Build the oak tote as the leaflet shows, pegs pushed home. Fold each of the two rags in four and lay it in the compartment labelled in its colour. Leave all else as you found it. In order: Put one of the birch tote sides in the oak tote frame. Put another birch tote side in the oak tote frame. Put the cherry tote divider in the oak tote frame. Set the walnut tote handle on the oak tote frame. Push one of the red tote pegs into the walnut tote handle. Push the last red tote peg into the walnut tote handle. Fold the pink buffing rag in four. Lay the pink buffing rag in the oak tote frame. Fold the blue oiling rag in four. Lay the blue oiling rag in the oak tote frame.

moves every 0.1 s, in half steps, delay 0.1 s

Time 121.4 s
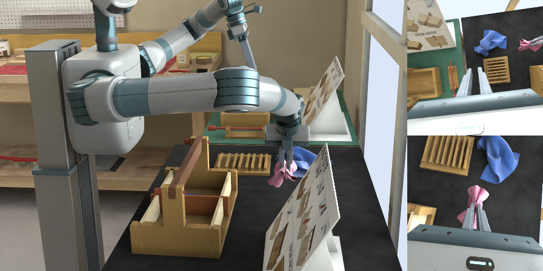C518 R557666664502591542599502490008e515576566 L541606759530595495488499401018e482577830

R451436438494464494500
R428422410492446493500
R411416385491432492500e436466417
R400412370488422491500e427464413
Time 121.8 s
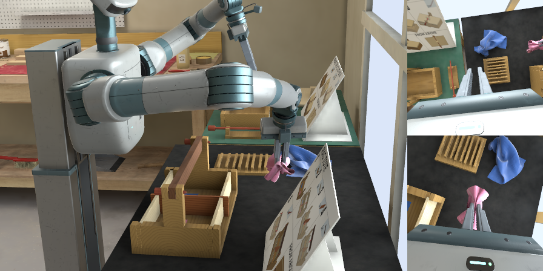C518 R551658656499592539600499506008e510573559 L541606759530595495488499401018e482577830

R395414364488416491500e421464414
R393412361485414490500e417466419
R393414361485414490500e411468422
R394414358485416490500e407470426
